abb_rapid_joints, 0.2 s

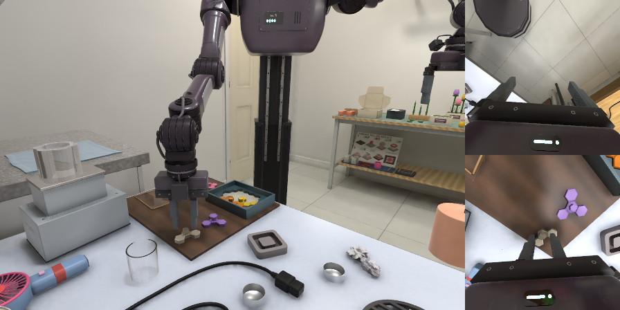R joints 30 3 2 44 -5 -74 -3, 580 -256 45, 0 0 -100, -7 100 0, 30. L joints -13 105 -3 116 -68 5 119, 361 423 305, 0 0 -100, 0 100 0, 110. Torso joints 873. Base. Camera 1109 -116 370, -96 -5 -29, -5 100 0
T_ROB_R: MoveAbsJ [30.1,2.9,2.3,43.7,-5.2,-73.6,-2.6], vmax, fine, tool0;
T_ROB_R: g_MoveTo 30.4;
T_ROB_L: MoveAbsJ [-13.4,104.6,-3.2,116.1,-68.5,5.5,118.5], vmax, fine, tool0;
T_ROB_L: g_MoveTo 110.0;
Set_torso [873.1];
Set_base [0.0,0.0,0.0];

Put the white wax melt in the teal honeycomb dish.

T_ROB_R: MoveAbsJ [31.7,3.0,1.8,39.5,-5.0,-71.0,-2.9], vmax, fine, tool0;
T_ROB_L: MoveAbsJ [-13.2,104.6,-3.4,116.2,-68.5,5.4,118.5], vmax, fine, tool0;
Set_base [0.0,0.2,0.0];
